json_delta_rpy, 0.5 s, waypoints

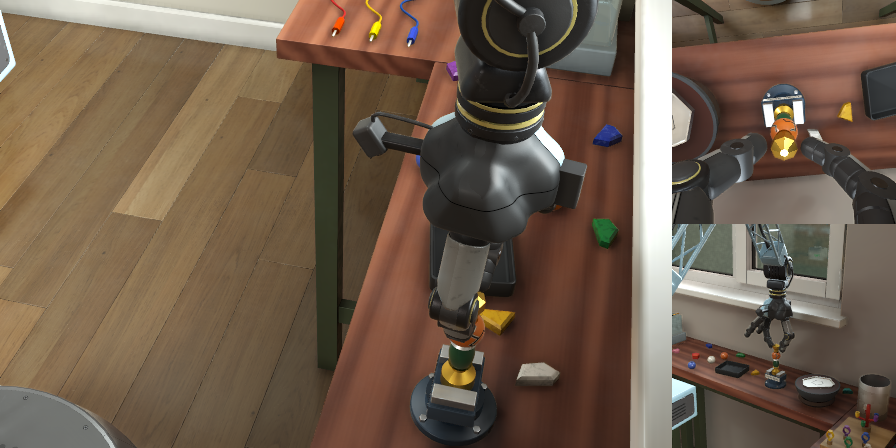R 700 0 162, 0 1 -100, 19 98 1, 33, tips 0 -29 176, 30 124 157, 0 27 178, -30 124 157. Camera 695 -502 688, -16 72 -68, 98 22 0

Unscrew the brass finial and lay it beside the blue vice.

{"arm": {"position": {"x": -0.5, "y": -0.2, "z": -0.6}, "rotation": {"roll": -0.5, "pitch": 0.1, "yaw": -18.5}, "grip": 0.13, "thumb": {"thumb_x": 0.0, "thumb_y": 7.6, "thumb_z": 0.0}, "index": {"index_x": 0.0, "index_y": 0.2, "index_z": -0.2}, "middle": {"middle_x": 0.0, "middle_y": -7.6, "middle_z": 0.0}, "ring": {"ring_x": 0.0, "ring_y": 1.5, "ring_z": -0.4}}}
